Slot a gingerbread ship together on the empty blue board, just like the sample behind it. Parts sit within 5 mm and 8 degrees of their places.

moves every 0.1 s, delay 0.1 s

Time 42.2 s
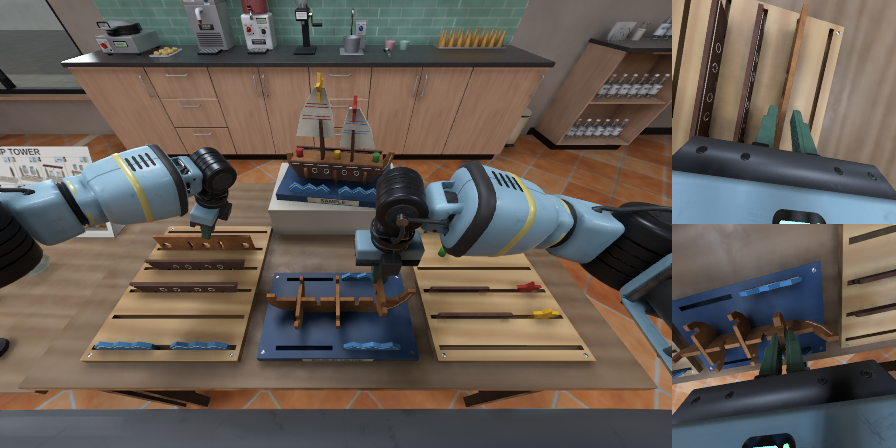C547 R524608312500600499600500497007e599557292 L414616354458591501502500600020e394550293 E500547

R500502500 L500505500
R499504500500500499500 L500511500
R499508500 L500515500e503504501
R500511500 L500514501
R500514500 L500511500
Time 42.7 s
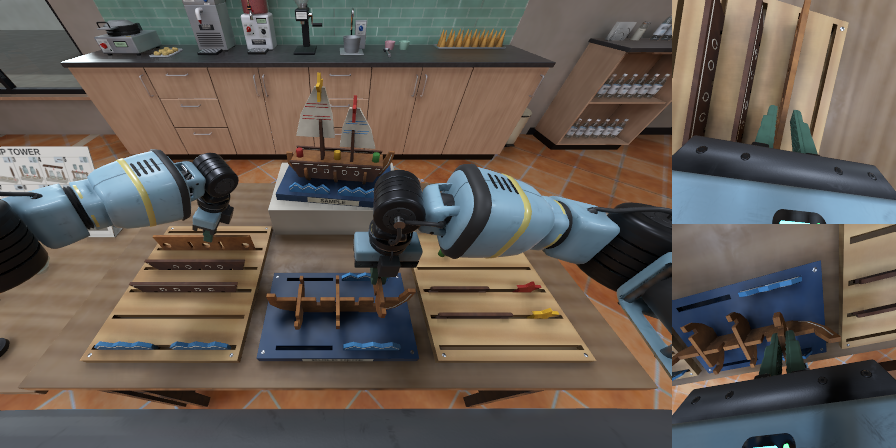C547 R524609312501600499600499497007e598558292 L414620354458591500502501600020e395552293 E500547

R500515500 L500507499500500500480
R500514500 L500503500
R500514500
R500513500
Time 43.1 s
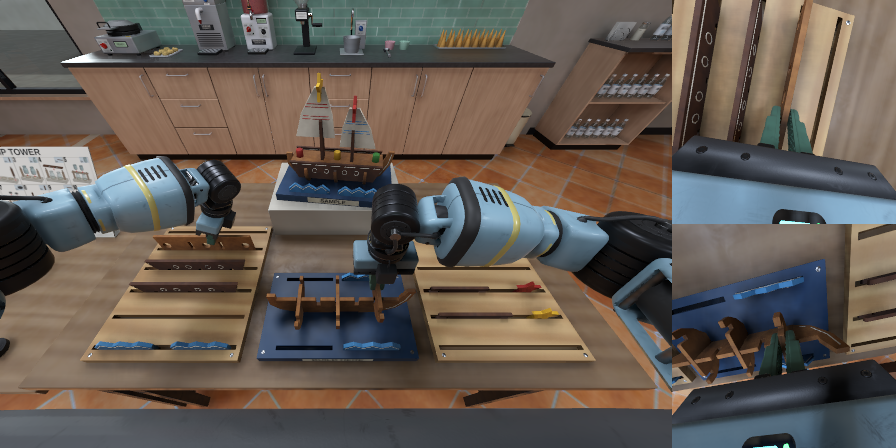C547 R524616312501600499600499497007e598561292 L414623354458591500502500600008e396553293 E500547

R500513500
R500513500
R500513500
R500510500
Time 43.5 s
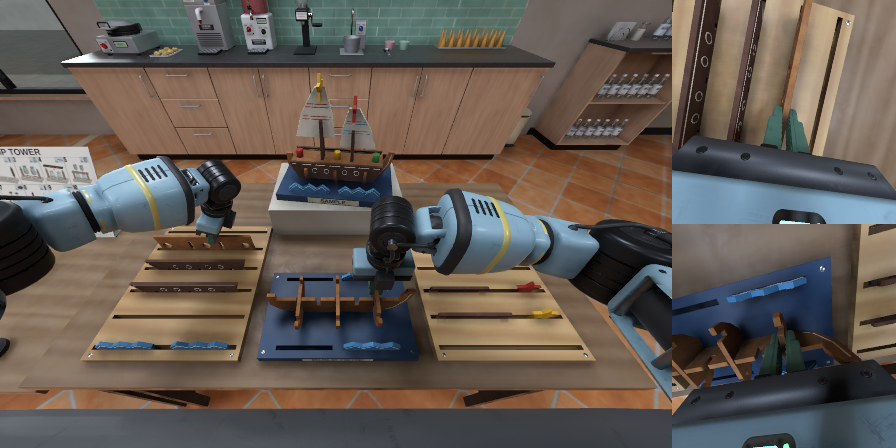C547 R524622312501600499600499497007e598564291 L414623354458591500502500600007e396553293 E500547

R500507500
R500504500
hold
hold
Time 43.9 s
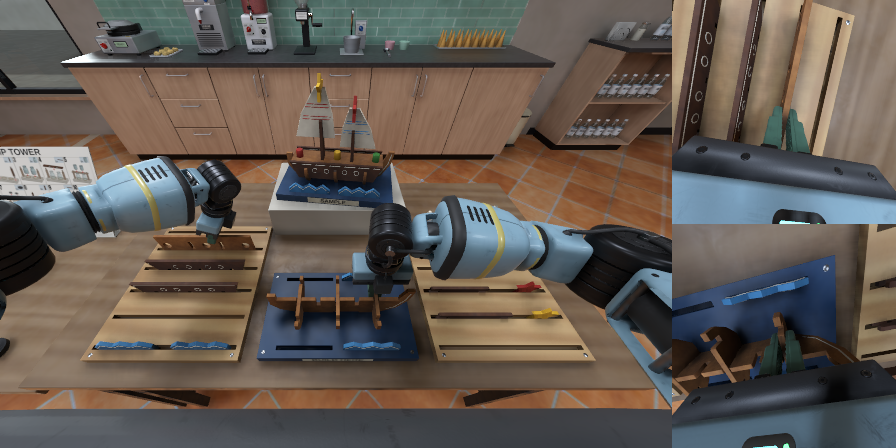C547 R524625312501600499600499498007e598566290 L414623354458591501502500600007e396553293 E500547

R500501500500500500513
hold
hold
hold
R500497500 L500497500
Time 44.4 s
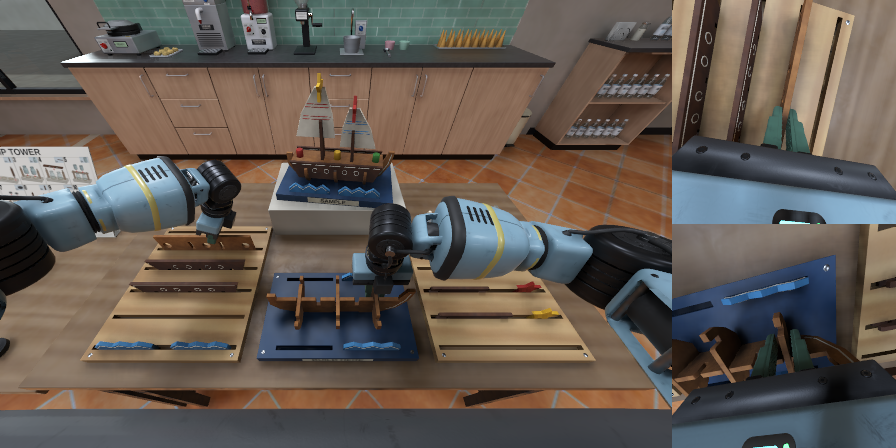C547 R524625312501600499600499498020e598566290 L414623354458591500502500600007e396553293 E500547

R500491500 L500491500
R500485500 L499484501501502500500
R500482500 L498480501500505500500
R504483503500502500500 L498475502500514500500
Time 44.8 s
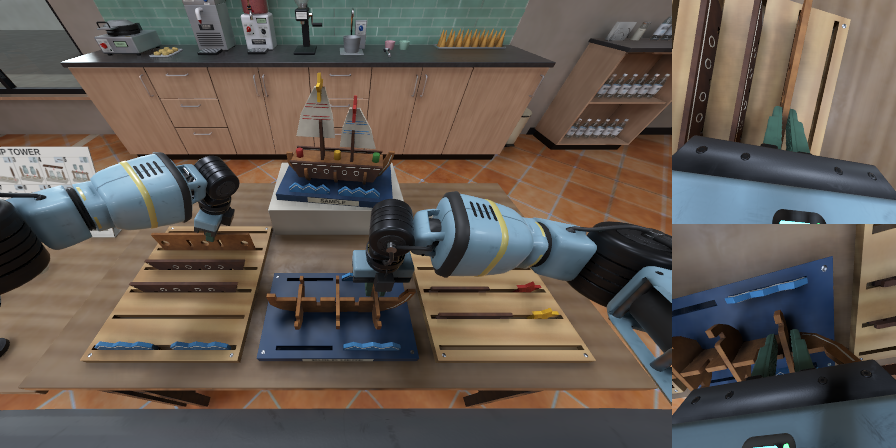C547 R524622312501600499600499498020e598564291 L414620354458591501503500600007e395551293 E500547

R511488507500505500500 L499470500500524501500
R522493514500511500514 L505470496500532500500e477480485
R534497522500518500500 L515473491499538498500e476481482
R543499528500525500500 L522479487499541497500e477487481
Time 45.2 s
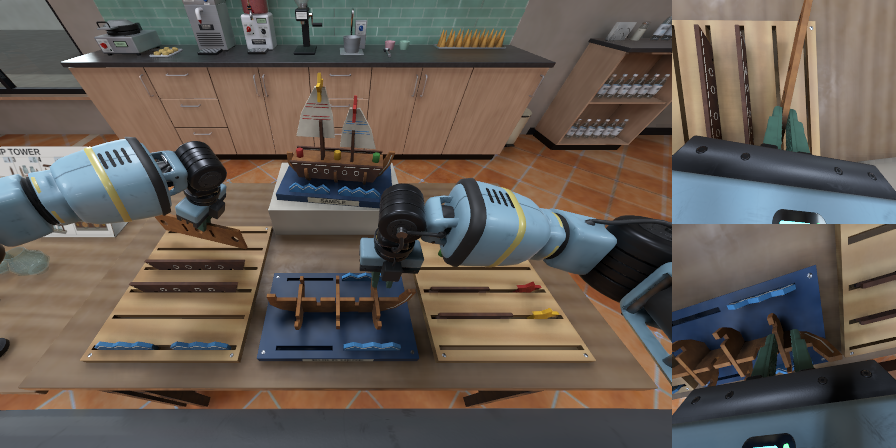C547 R529616315500600500599500489022e602561290 L415608354461591515535500594007e387545289 E500547

R549501532500532500500 L525484486500542496500e478492480
R551503533500538500500 L525490486500542498500e481496482
R551503534501541500500 L525492486502542500500e484497483
R551504535501542500500 L526494487505541502500e486498484
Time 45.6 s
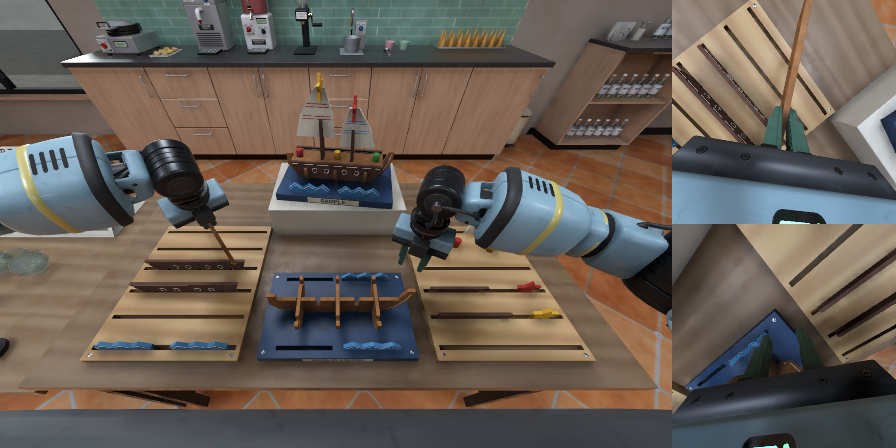C547 R549616327500600499584499446034e612560283 L424601348480592533583498556007e378540281 E500547

R552506534500542500500 L525495487508541504500e488500485
R551507533500540500500 L525496487511540507500e486502484
R549507532501536499500 L525495487514539509500e489502486
R543507529501529499500 L525495487516538510500e491503487
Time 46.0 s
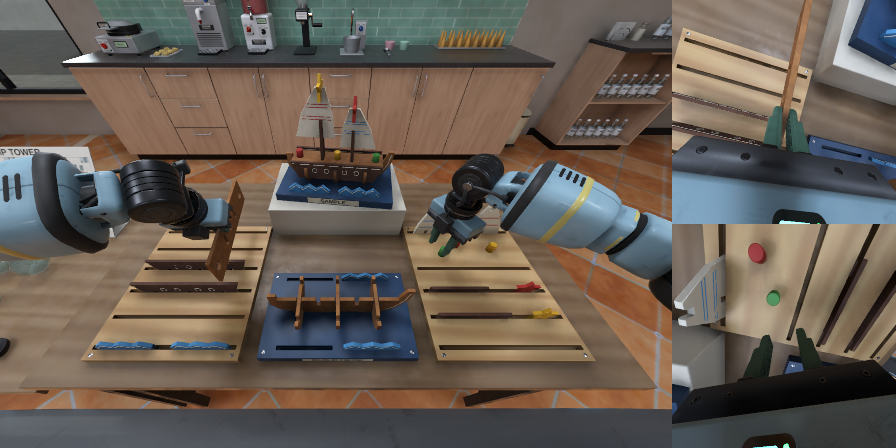C547 R572619341500600499537500407034e617560279 L435599342500587550600502497007e372541274 E500547

R537507525500522500500 L525495488519536511500e491506487
R528508519500515500500 L524497488522533512500e490508487
R519509514501510499500 L525495487525532512500e493510488
R511509508501506499500 L527495486527531512500e494513489
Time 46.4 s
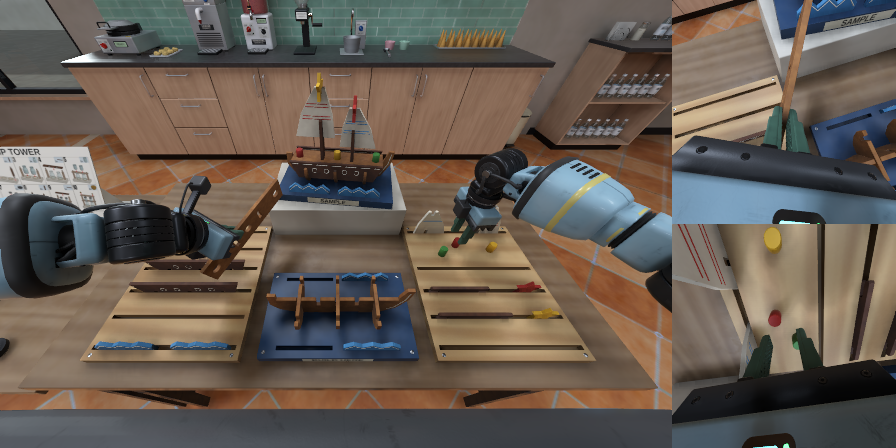C547 R588622351500600499503499400034e616560280 L446597337518572567583525450007e368543269 E500547

R505509503 L528495486529529512500e495515491
R501507501 L528495485530526512500
R499504500 L529495483531524511500
R499501500 L531496482532523509500
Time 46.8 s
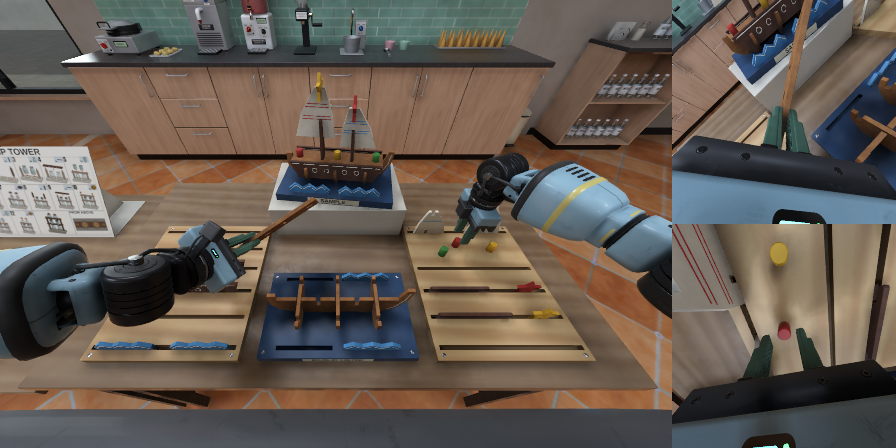C547 R591626353501600500497500400034e615561280 L459595329543542580546566441007e365551264 E500547

L533496480532522509500
L535497477530517508500e510524508
L537499476525507507500
L540503475521497507500
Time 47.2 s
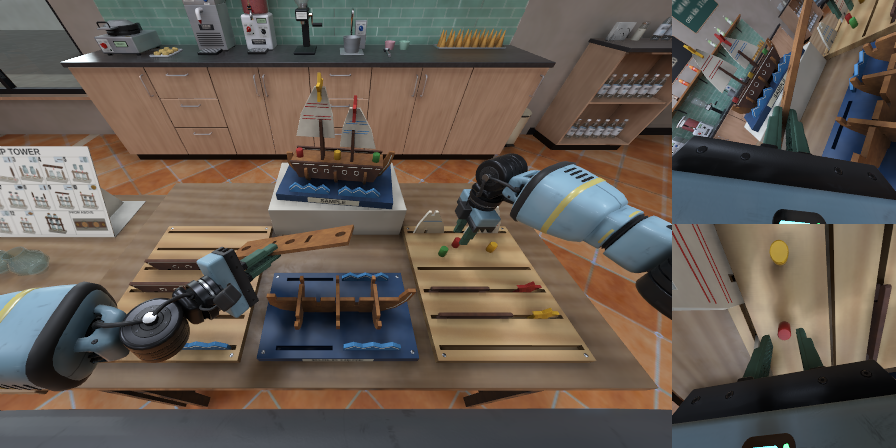C547 R591626353501600500497500400034e615561280 L472594322561516578523590464007e368559265 E500547

L543508472517489509500
L542514470514487511500e563557531
L535521472511488512500e560551519
L524525477508492511500e546539506
